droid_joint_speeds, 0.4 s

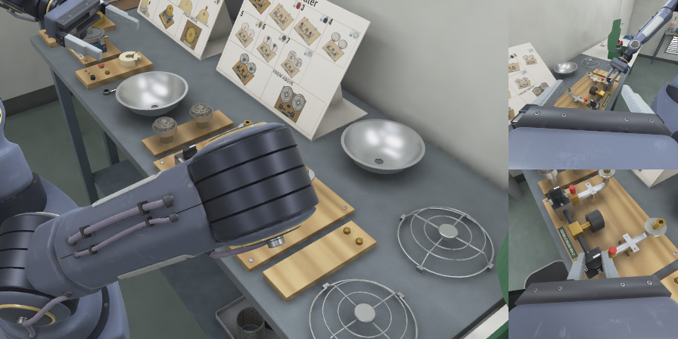R joints 37 40 38 123 -16 9 119, 435 -91 79, 29 61 -74, 91 -42 1, 30. L joints 33 0 -9 123 59 78 42, 367 237 296, 48 -84 -26, -87 -48 -7, 110. Torso joints 569. Base. Camera 39 -691 765, 44 62 -65, 81 -58 -1

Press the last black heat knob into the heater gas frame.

[-0.02, 0.01, -0.01, -0.01, 0.00, -0.01, 0.00, 1.00, 0.00, 0.00, 0.00, 0.00, 0.00, 0.00, 0.00, 0.00, 0.000, 0.000, 0.000, 0.000]
